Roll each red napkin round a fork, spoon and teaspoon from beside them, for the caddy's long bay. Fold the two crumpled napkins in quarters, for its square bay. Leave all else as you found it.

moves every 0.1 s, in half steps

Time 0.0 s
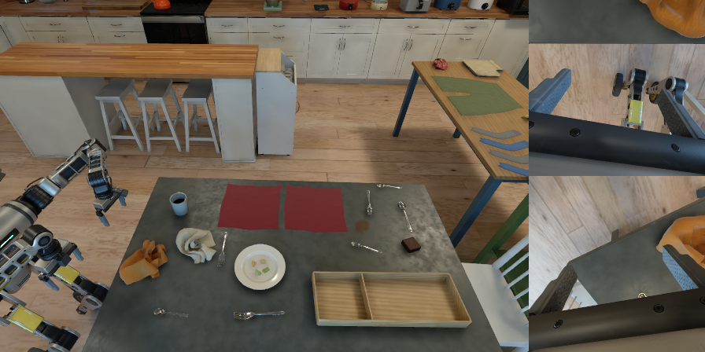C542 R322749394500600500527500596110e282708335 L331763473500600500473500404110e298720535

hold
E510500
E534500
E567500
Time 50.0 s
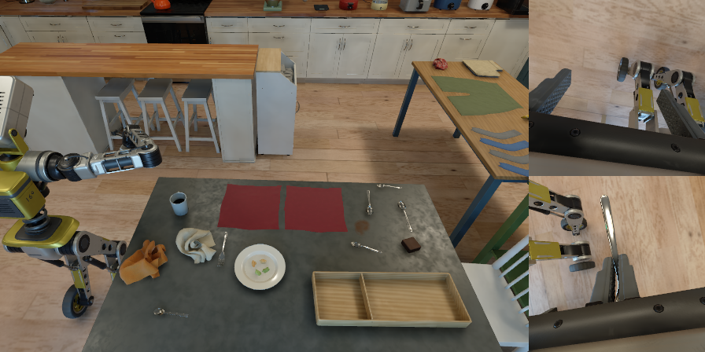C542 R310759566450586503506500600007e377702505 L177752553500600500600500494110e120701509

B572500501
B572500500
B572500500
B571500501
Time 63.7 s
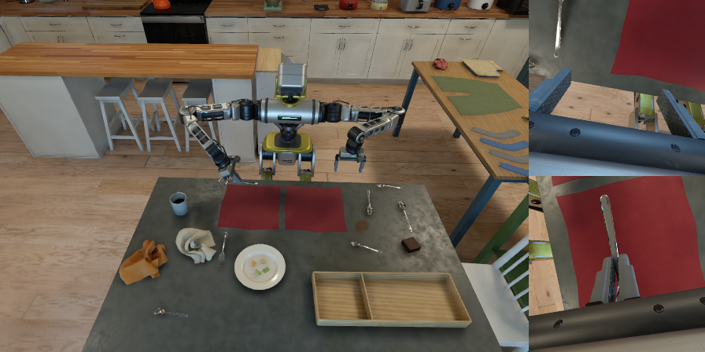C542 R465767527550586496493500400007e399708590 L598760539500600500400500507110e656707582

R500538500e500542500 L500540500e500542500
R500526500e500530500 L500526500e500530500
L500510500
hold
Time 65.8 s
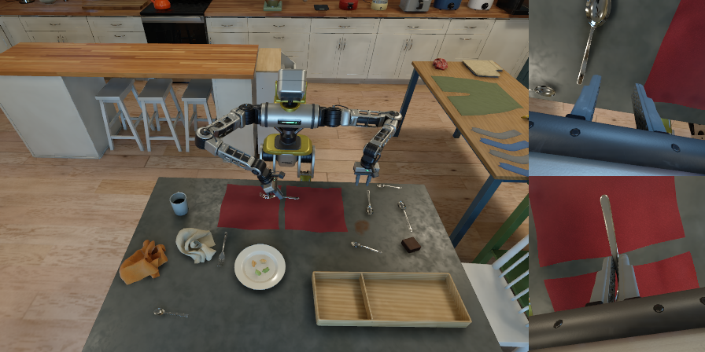C542 R516779514550587497493500400007e427713545 L617774530499600501400499507040e657718590

R577524479e571510454 L529522486
R577526481e572516460 L527524486
R577530481e574518463 L527524486
R577532481 L527524486
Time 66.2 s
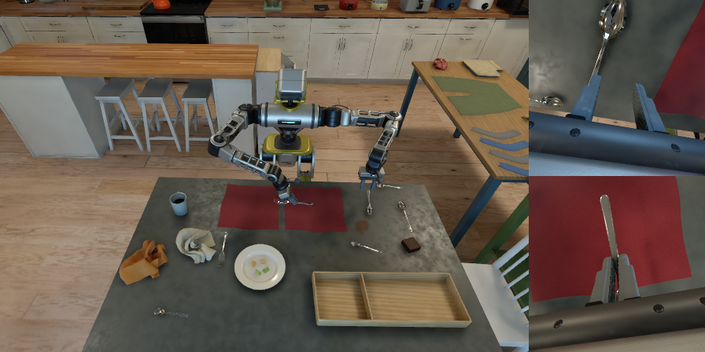C542 R535786509550587498494501400007e444716535 L624780527499600501400499506040e657719590

R575530481 L527524486
R575532481 L527526486498500498500
R575534481 L527526486
R571534482 L527524488
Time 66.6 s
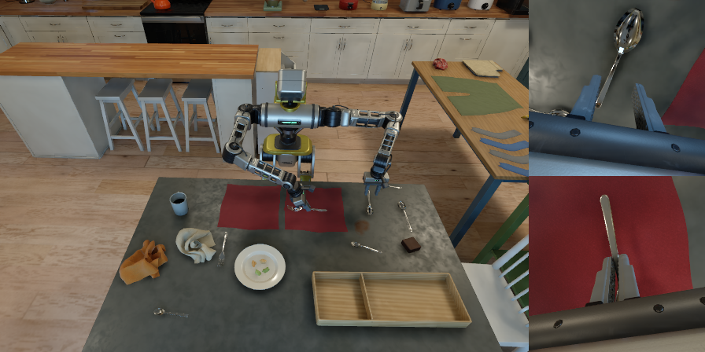C542 R552793505550587498494501400007e461722531 L630786524500600500400500506040e657718589

R557528484 L521520491
R539520490 L514516493
R520510495 L508508496
hold
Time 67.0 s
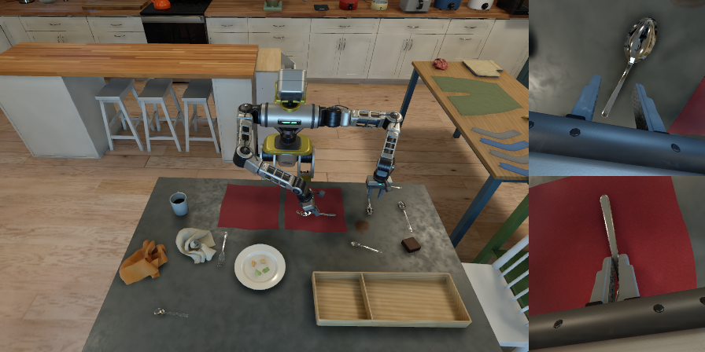C542 R562798503550587497494501400007e471727530 L633789522500600500400500506040e657718588

hold
hold
hold
R500502498 L492512504500506500500
R498504498 L487524509500510500500
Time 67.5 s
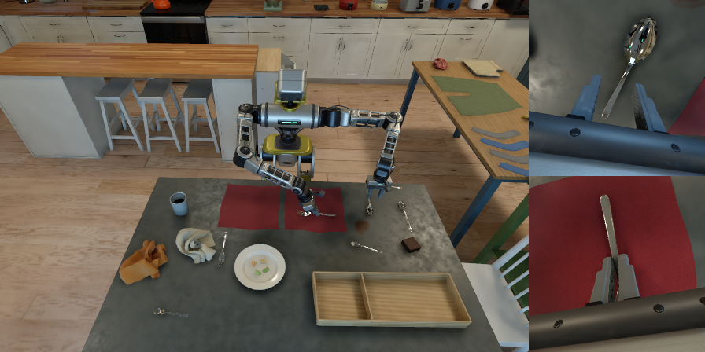C542 R561798503550587497494500400007e471727530 L633790522500600500400500508040e657718588

R498506500 L485528509502512500500
R498506500498500500500 L487526509502514502500
R500506500 L492524506
R500504500 L498522502498502500500
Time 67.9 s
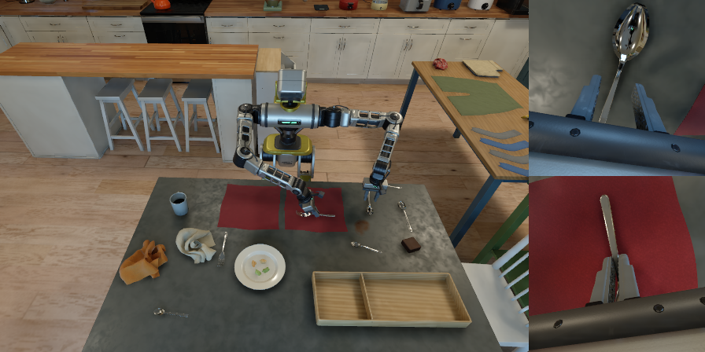C542 R561799503550587496494499400007e471728530 L630796524499600501401499516040e657718587

L500522500
R500502500 L500522500
R500504500 L500520500
R500504500 L500518500
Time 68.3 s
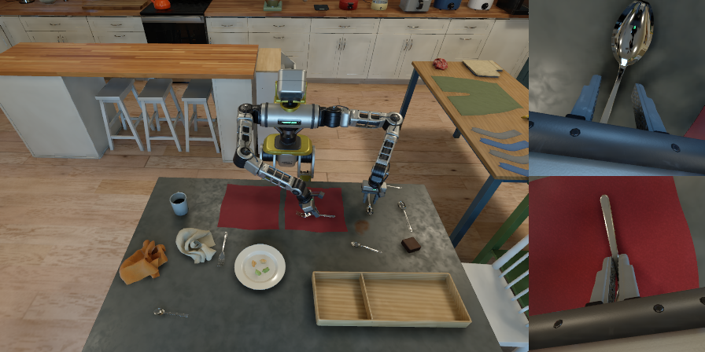C542 R561800503550587496494499400007e471728530 L630801524500600500401500516040e657718585

L500512500
hold
hold
hold
R500500500500500500515 L500500500500500500494
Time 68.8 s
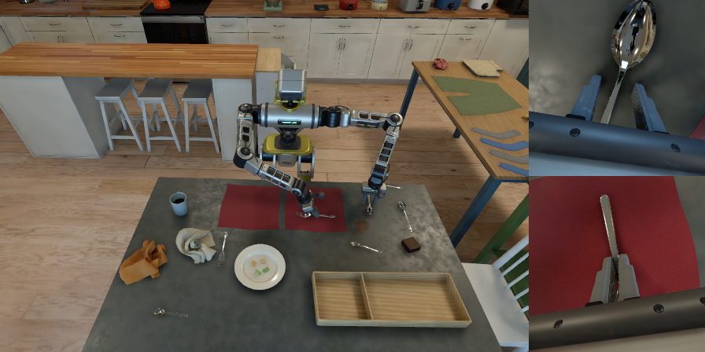C542 R561800503550587496494499400007e471728530 L630802524500600500401500516040e657718585

hold
hold
L500500500500500500494
hold
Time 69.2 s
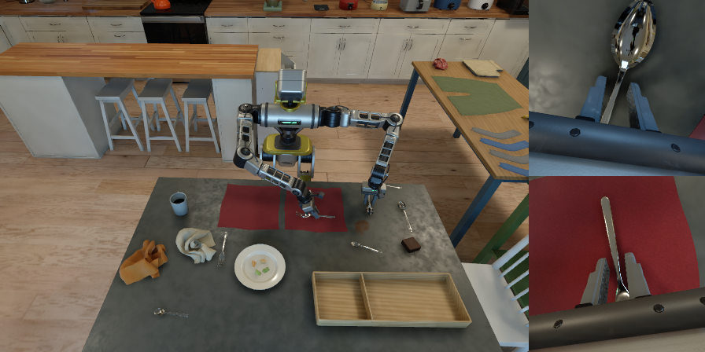C542 R561800503550587496494499400022e471728530 L630802524500600500401500516028e657718585

L500500500500500500494
hold
L500500500500500500494
hold
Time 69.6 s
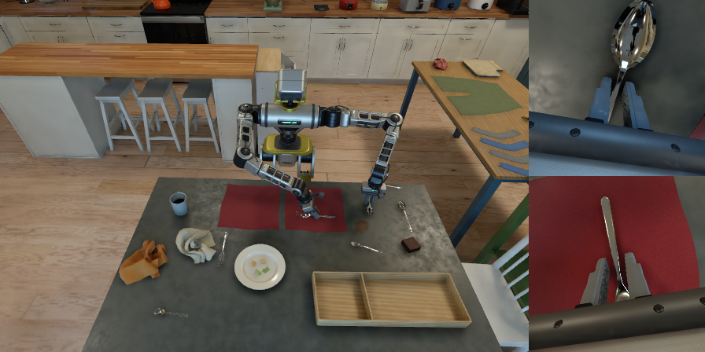C542 R561800503550587496494499400022e471728530 L630802524500600500401500516016e657718585

L500500500500500500494
hold
L500500500500500500497
hold
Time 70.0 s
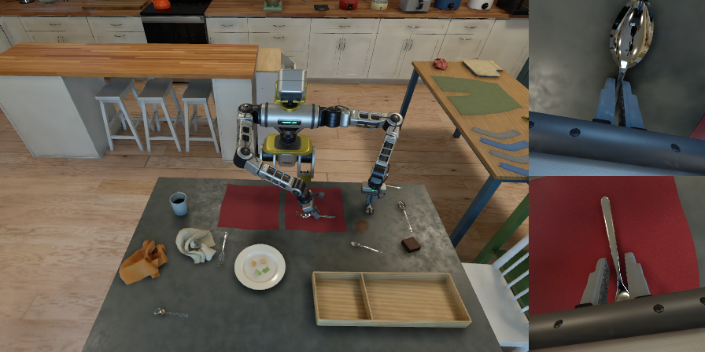C542 R561800503550587496494499400022e471728530 L630802524500600500401500516007e657718585

L500500500500500500497
hold
hold
L500500500500500500504
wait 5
R498482498 L498484500
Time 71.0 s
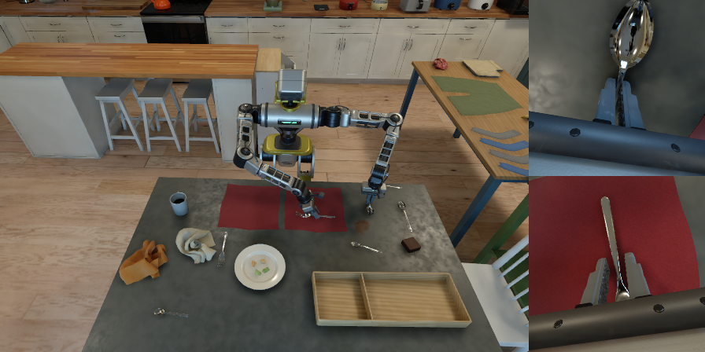C542 R561800503550587496494499400022e471728530 L630802524500600500401500516006e657718585

R492460496 L494466498
R473442492498496502500 L484452495500498500500
R455438485498492504500 L471446492500492500500
R439444478493484508500 L461450490500482500500
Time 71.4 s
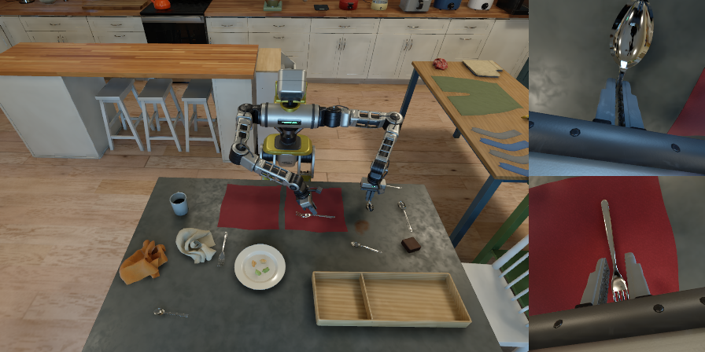C542 R557791501549587496496498400022e465722530 L628794524500600500401500515006e657718586

R428454476489476513500 L453460489500472500500
R424466475487472515500 L451472489502468500500
R424474473487472517500 L453480489500468500500
R422482473487472517500 L453484489500468500500
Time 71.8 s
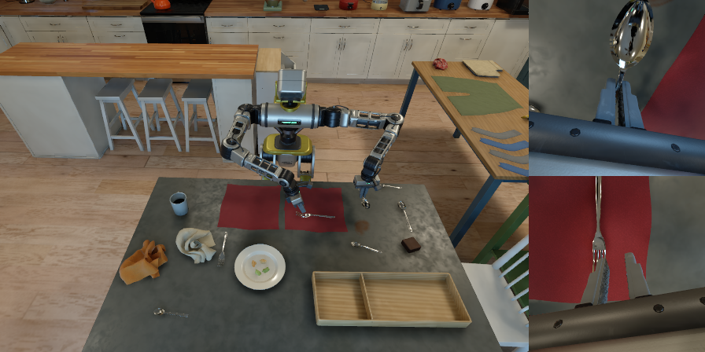C542 R541782496541591497514490401022e456716531 L618786521500600500400500494006e656716579

R422484473487472515500e468476508 L453486489500466502500
R424488473487472515500 L451490489500466502500
R424492471487472517500 L453494489500468500500
R424494473487472517500 L453496489500468500500
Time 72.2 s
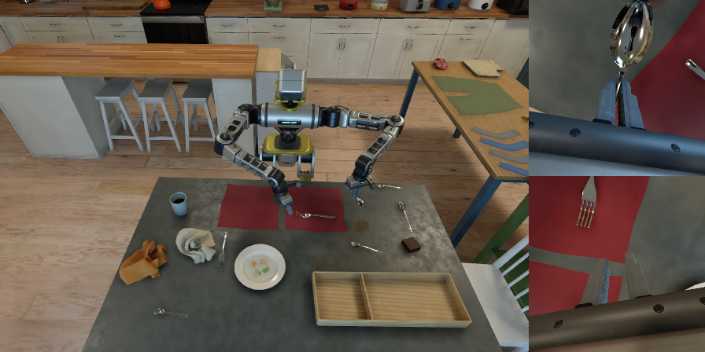C542 R522778489529595495539483409022e449712533 L606784519500600501406500466006e653713571

R424494473485472515500 L453496489500468500500
R424496473485472515500 L453496489498468500500
R424500473487472517500 L453498489498468500500
R426502470487472517500 L453502489500466502500
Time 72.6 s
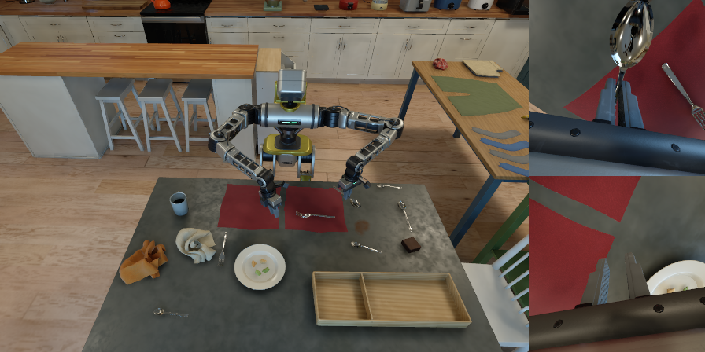C542 R505777483519598490560480422022e442710536 L596783516500600500417500444006e649712562

R426502470487472517500 L453502489500466502500
R426502470485472515500 L455502489500468500500
R426502472485472515500 L455504489500468500500e473490460
R428504472487472515500 L453506489500468500500
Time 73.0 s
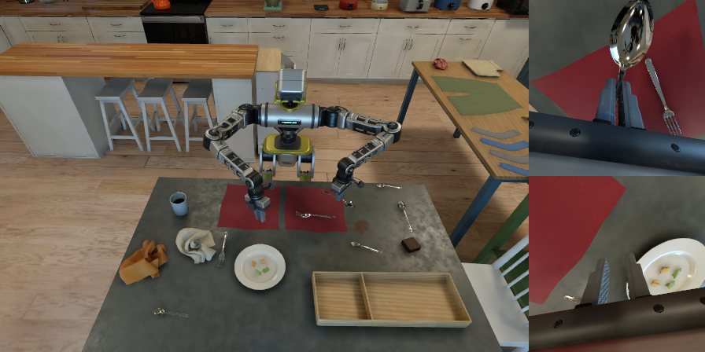C542 R489778477511598482577481439022e436709539 L585784514500600500434500425006e643710552

R428506470487474517500 L455506489500468500500
R428510472485474517500 L455508489498466500500
R430510472485472515500 L455508491498466500500
R430512472487472515500 L455510491500468502500
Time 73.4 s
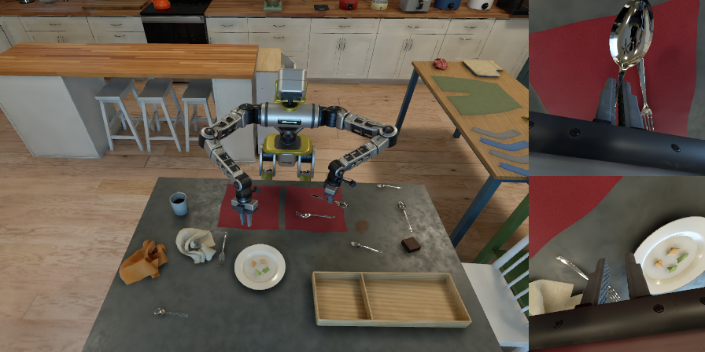C542 R475779472504597475589485456022e430710543 L576785512500600500452500412006e636710544

R430514472487472517500 L457512489500468502500
R432516472487472517500 L457514489500468500500e462500466
R434518474485472515500e481508513 L457514489500468500500
R434522474485472515500e481506515 L459516490500468500500
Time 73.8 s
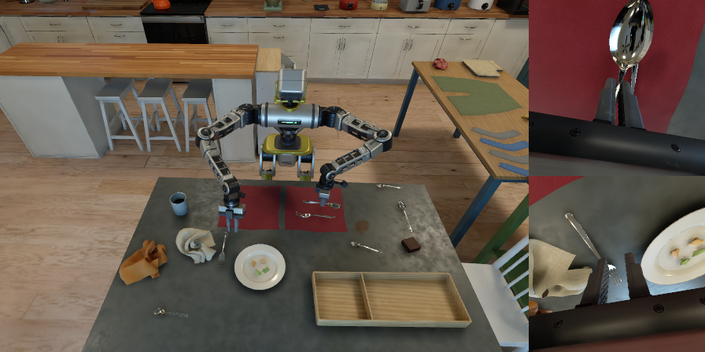C542 R457783465499593464598494480022e426712546 L566788509500600500478500402006e628711537

R440524476487474515500 L463520492500468500500
R457532483493484508500 L472524494498480500500
R473532488496494504500 L482524495498492500500
R488520495 L494514496
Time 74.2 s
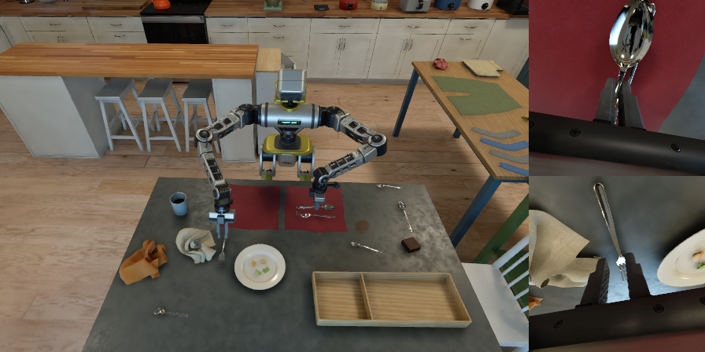C542 R447790461497591458600500493022e424716547 L559793508500600500494500400006e623714533

L498504500
hold
hold
R502512492 L500508502502500500500
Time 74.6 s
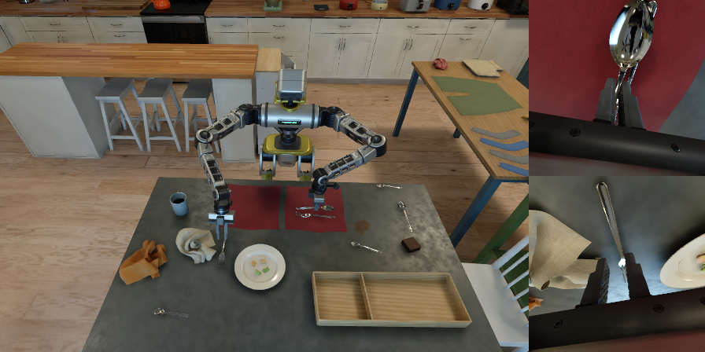C542 R447790461497591458600501493022e424716547 L559794508500600500494500400006e622714533

R503524482500498498500 L500516502
R505530480 L502518502
R503526482 L502518502
R503520488 L500514502
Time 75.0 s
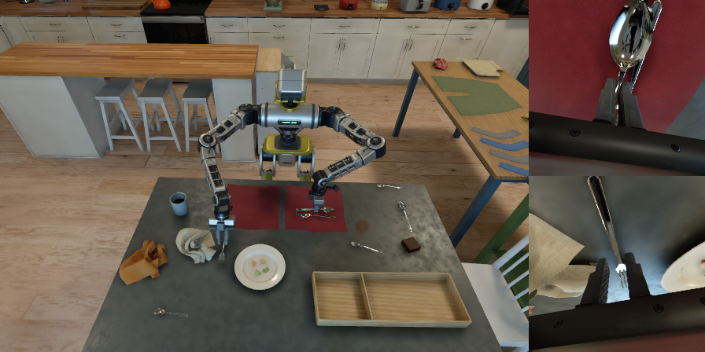C542 R448796457498591458600500494022e428720544 L559798508500600500494500400006e622716532

R502518494 L500510502
R500514496 L500508500
R498514496 L500510500
R500516496 L500510500
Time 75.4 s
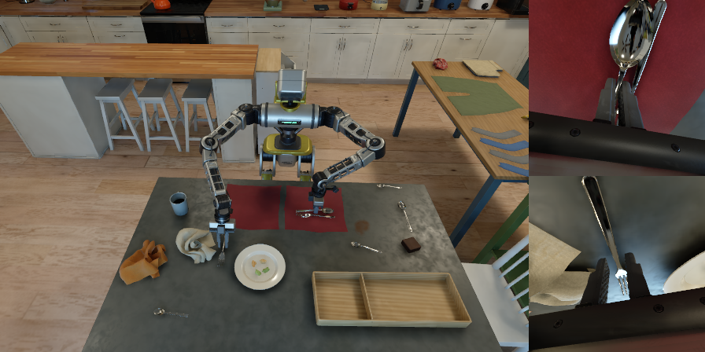C542 R448799456498591458600500494022e430723543 L559800509500600500494500400006e622717532

R500514498 L500508500
L500506500
R500502500
hold
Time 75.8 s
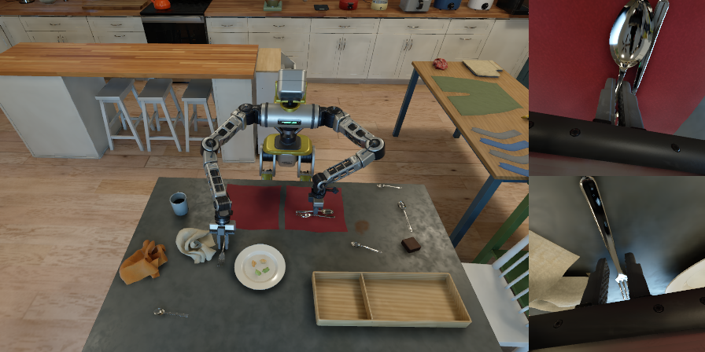C542 R448801455498591458600500494022e431724543 L559801509500600500494500400006e621718532

hold
R498500500500500500494 L500498500500500500510
L500498500500500500508
hold
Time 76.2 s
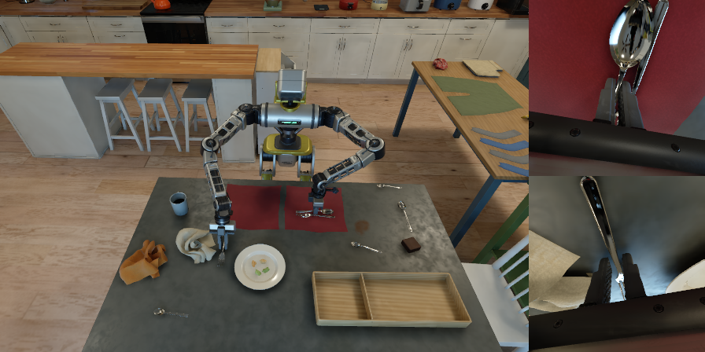C542 R448801455498591458600500494016e431724543 L559801509500600500494500400006e621718532

R500500500500500500494
hold
R500500500500500500497
hold
